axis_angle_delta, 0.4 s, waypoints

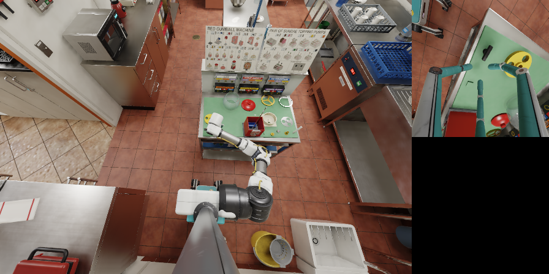R 559 -53 969, 22 -4 -98, 97 -6 22, 45, tips 0 -29 199, 25 15 199, -25 14 199. Base. Camera 34 -5 2024, 40 3 -92, 6 -100 0

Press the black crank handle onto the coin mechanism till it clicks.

position: 1.2 4.4 -2.4; rotation: 0.14 0.98 0.17 12.7; gripper: 4.6; thumb: 0.0 0.0 0.0; index: 0.0 0.1 0.0; middle: -0.1 0.0 0.0
base: 0.0 0.0 0.0
